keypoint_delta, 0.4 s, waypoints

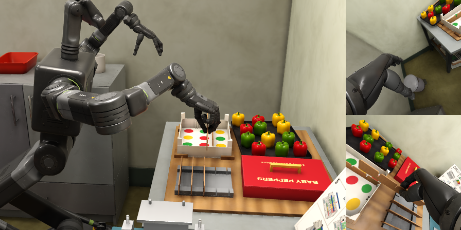R 121 567 1294, 9 100 -1, 100 -9 -3, 0, tips 14 40 124, 21 52 126, 8 51 125, -9 40 61, -19 36 57. L -114 467 1944, 0 100 0, -100 0 -4, 96, tips 15 12 123, 21 -106 124, 4 -106 125, -13 -107 122, -28 -104 102. Base. Camera 1517, 0 37 93, 100 -1 0

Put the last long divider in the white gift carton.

R476526660495501502504500501t504525489i499486494m498489494r500501500l501500500 L500500501501501500501501500 B500500500
